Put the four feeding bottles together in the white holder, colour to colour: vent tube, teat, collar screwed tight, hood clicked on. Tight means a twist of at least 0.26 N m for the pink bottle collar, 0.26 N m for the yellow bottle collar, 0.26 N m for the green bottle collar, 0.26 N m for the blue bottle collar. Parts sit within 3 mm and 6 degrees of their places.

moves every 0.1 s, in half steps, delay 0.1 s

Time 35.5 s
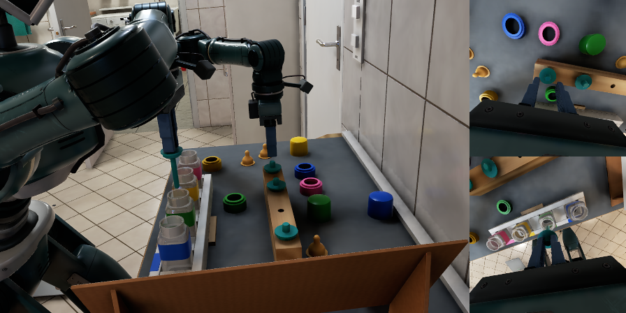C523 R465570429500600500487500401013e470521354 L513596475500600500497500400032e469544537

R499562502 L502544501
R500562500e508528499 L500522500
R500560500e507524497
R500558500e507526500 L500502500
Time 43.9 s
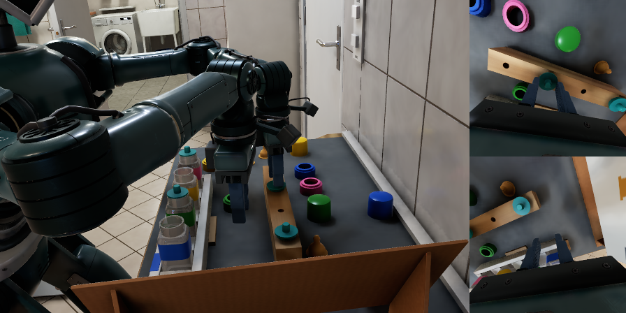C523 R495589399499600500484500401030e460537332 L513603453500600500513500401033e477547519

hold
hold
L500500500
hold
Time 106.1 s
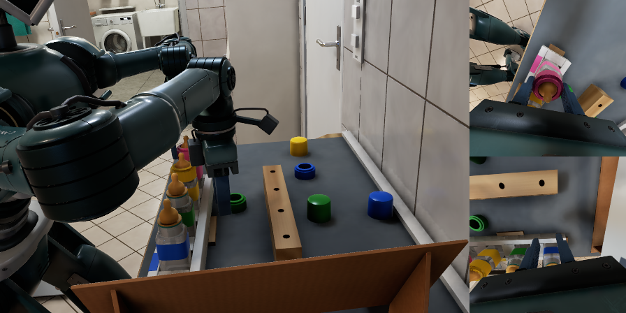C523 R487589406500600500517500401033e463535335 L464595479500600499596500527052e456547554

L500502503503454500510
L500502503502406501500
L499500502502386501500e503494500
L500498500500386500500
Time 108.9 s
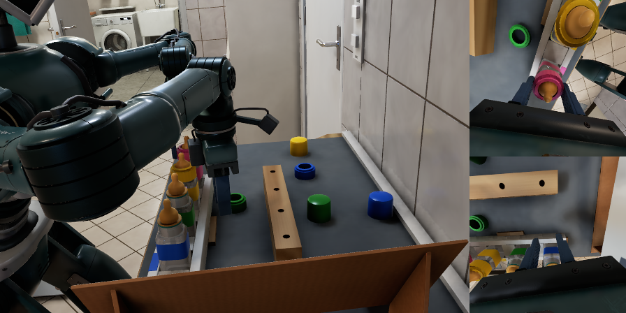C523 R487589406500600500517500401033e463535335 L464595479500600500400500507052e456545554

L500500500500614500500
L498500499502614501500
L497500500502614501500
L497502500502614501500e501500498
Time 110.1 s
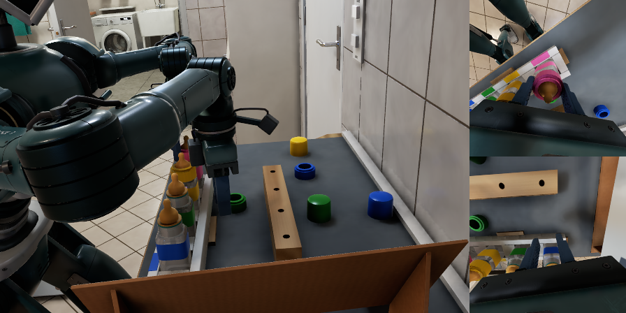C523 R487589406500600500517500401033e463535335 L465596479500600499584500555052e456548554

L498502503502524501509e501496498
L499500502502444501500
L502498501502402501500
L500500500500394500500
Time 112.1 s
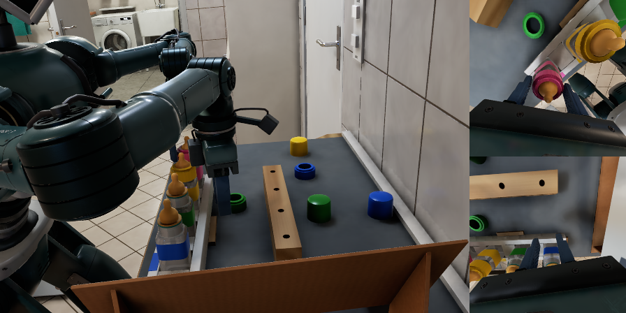C523 R487589406500600500517500401033e463535335 L464596479499600500420500440061e455544554

L500500500500394500500
L500500500500394500500e499490502
L500500500500394500500
L500500500500394500500
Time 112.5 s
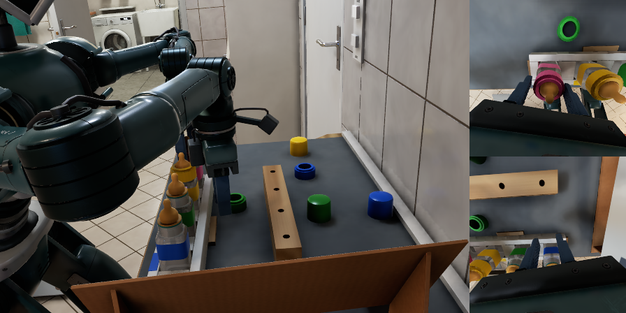C523 R487589406500600500517500401033e463535335 L464596479500600500485500401061e455543554

L500500500500394500500
L500500500500394500500
L500500500498394499500
L500500500498400499500e497490500
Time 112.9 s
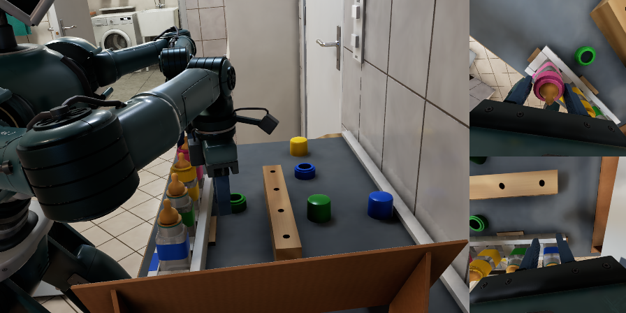C523 R487589406500600500517500401033e463535335 L464596479499600501558501419061e456542554

L500500500500436500500
hold
hold
hold
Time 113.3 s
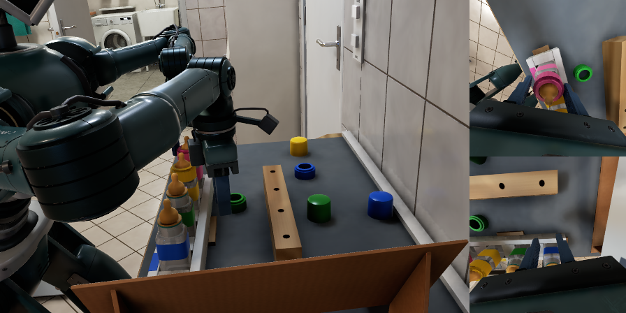C523 R487589406500600500517500401033e463535335 L464596479500600500584500446061e455541554

hold
L500500500500544500487
L500500500500590500500
L500500500500610500500
L500500500500610500500
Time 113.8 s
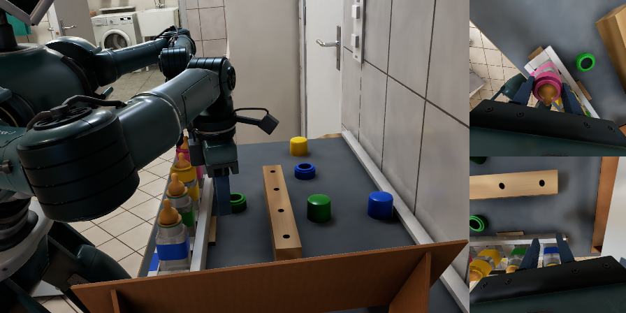C523 R487589406500600500517500401033e463535335 L464596479500600500547500412052e455542554

L499502502500610500500
L497502500502612501495e501498498
L497502500502612501500
L497502500502612501500
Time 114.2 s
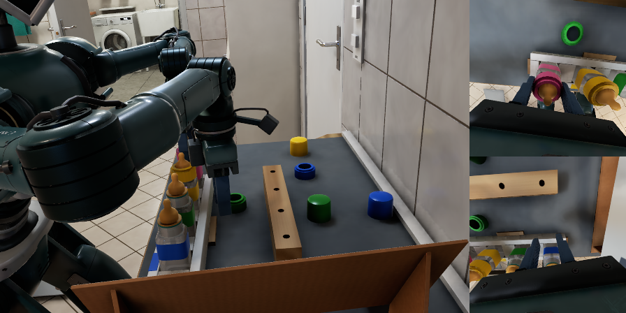C523 R487589406500600500517500401033e463535335 L465596479500600500478500402051e455543554

L499502502502612501500
L499502502502610501500
L499502502502610501500
L499502502502612501500e500498500
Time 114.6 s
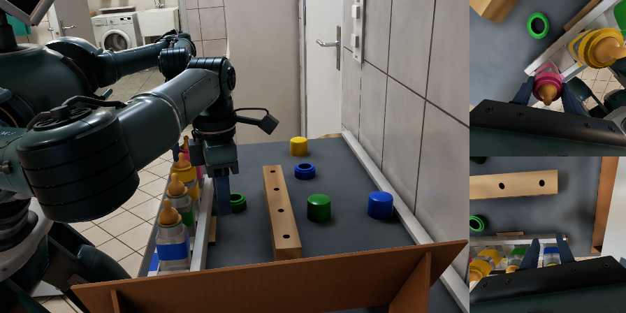C523 R487589406500600500517500401033e463535335 L465596479501600499414500448051e455544554

L498502503503612502500
L498502503504610501500
L498502503503610500500
L498500503502604501500
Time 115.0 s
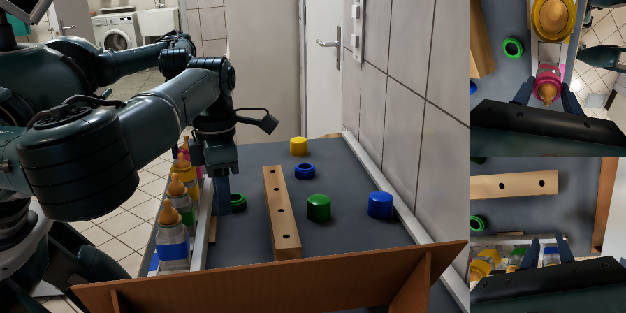C523 R487589406500600500517500401033e463535335 L464596479501600499407501536051e455545554

L499500504503568502500
hold
hold
hold
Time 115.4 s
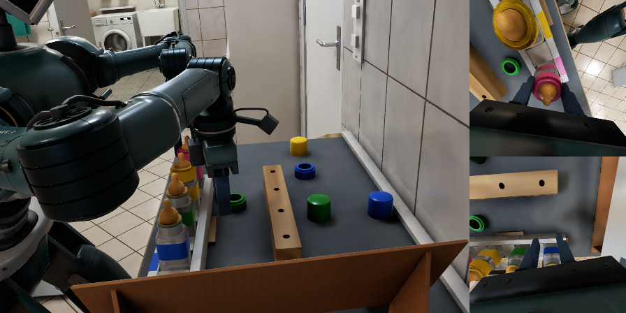C523 R487589406500600500517500401033e463535335 L464596479500600499421501561051e455546554

L499500504503540500492
L499500504503574500500e500498500
L499502502503562500500
L494502501502536501500
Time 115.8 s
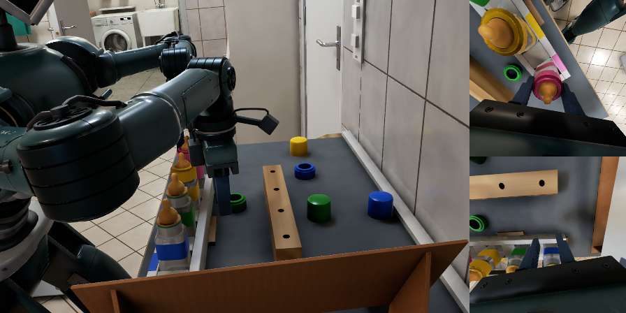C523 R488589406500600500517500401033e463535335 L465596479500600500439501579053e455546554

L494502501
hold
hold
hold
L494502501502494501500
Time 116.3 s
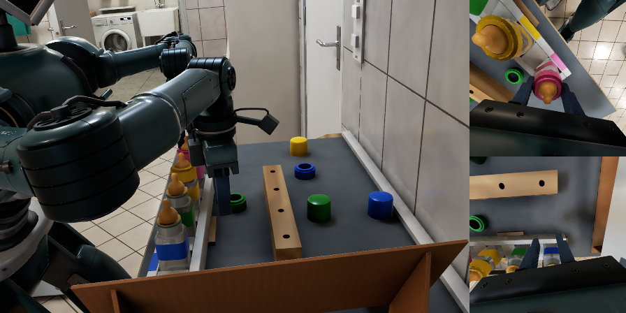C523 R488589406500600500517500401033e463535335 L465596479500600500443500582052e456546554

L494502501502478501500
L497502500500476500500
L500502500500486500516
L500502500500494500500
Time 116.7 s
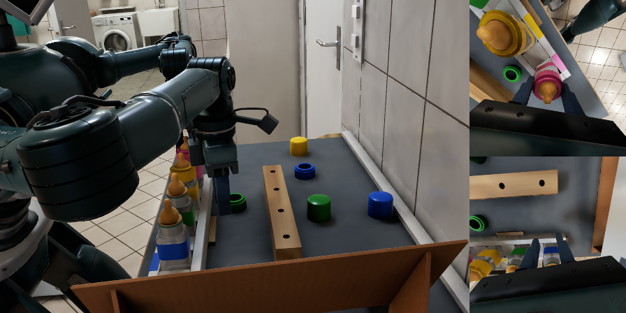C523 R487589406500600500517500401033e463535335 L464596479500600500435500576052e456546554

hold
L500500500
hold
hold
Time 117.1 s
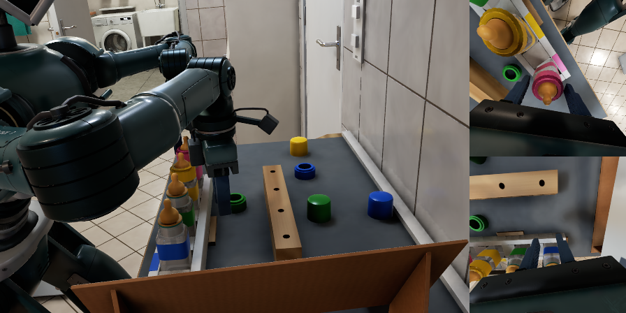C523 R487589406500600500517500401033e463535335 L464596479500600500434500575068e456546554

L500474500500490500500
R500500503500502500500 L502448501500480500500
R501500520500514500500 L512428504500472500500
R502502543500526500500 L526428508500466500503e496458499
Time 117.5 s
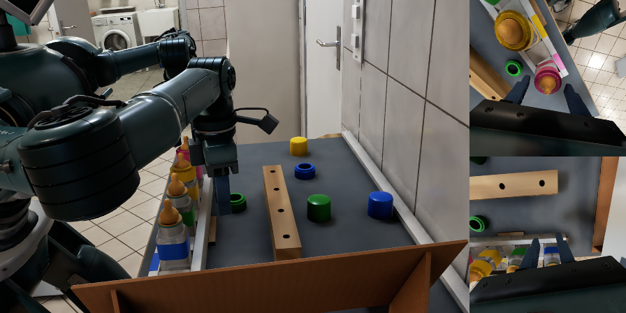C523 R488589407500600500515500401033e463535336 L465589480500600500427500569068e456543554

R504504567500534500500 L559462517500462500500
R506506582500538500539 L588504525500460500500
R506508589500540500500 L600532531500460500500
R506510589500540500500 L602540532500460500500
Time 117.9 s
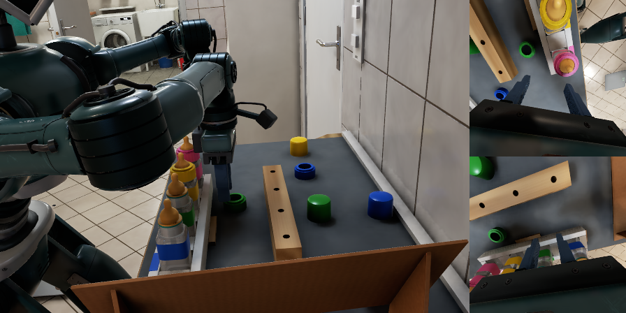C523 R488590424500600500486500401043e472534351 L481585485500600500410500543068e455541554

R504512588500540500500 L601542530500460500500
R504516588501540498500 L600544529500462500500
R505520587501540498500 L600546529501462498500e517512483
R505522587503540500500e517504583 L600548529501460498500
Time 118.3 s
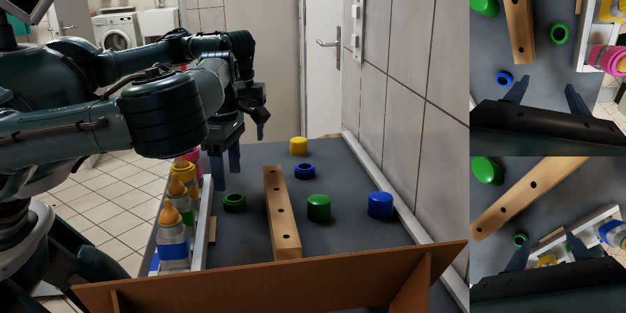C523 R489593440500600500461500408072e477534364 L499593490499600500402499519071e457544552

R506528585502540501500e513508582 L600548529500460497500
R504536581500540500500e509514582 L598550527500462497500
R504550574501540498500 L597552529501462498500
R505556562501538498500 L594554527501462498500
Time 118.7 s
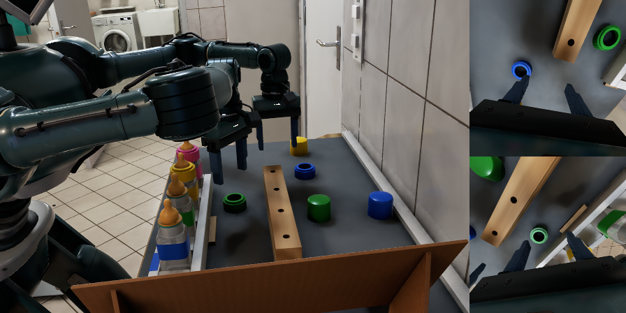C523 R490601460500600500433500426072e480538386 L522604498499600500401499486071e464548544

R503558541501536498500 L578550521501468498500
R501550523501530498500 L556544515501476498500
R500530507500518500500 L530526506500486497500
L510510502
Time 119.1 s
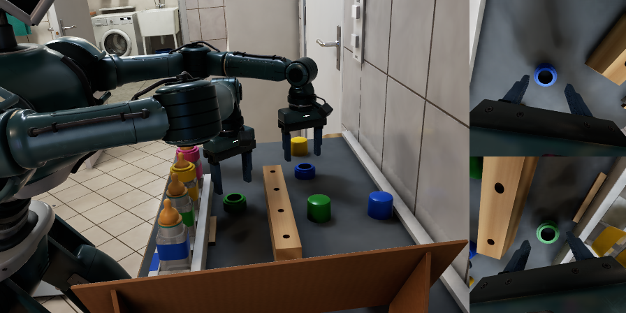C523 R490611466500600500419500441072e479542393 L534612501499600500405499469071e468552537

hold
hold
hold
hold
R500520500
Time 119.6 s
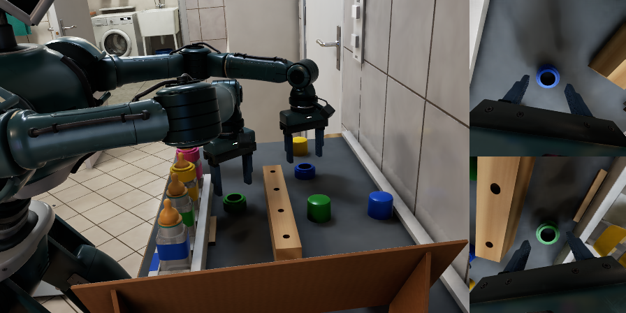C523 R490612466500600500419500442072e479543393 L535613501500600500405500468071e469552537

R500538500
R500548500
R500544500
R500532500
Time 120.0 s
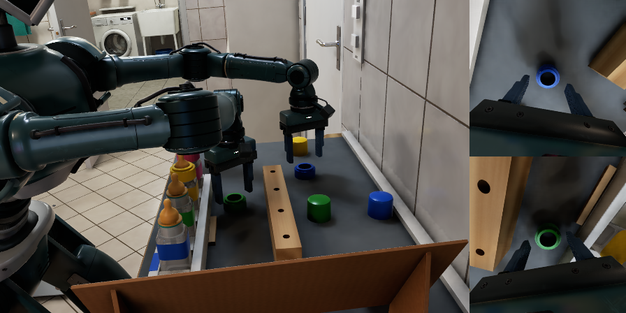C523 R490618466500600500419500442072e479547394 L535613501500600500405500468071e469552537

R500518500501500498479
hold
R501504498
hold
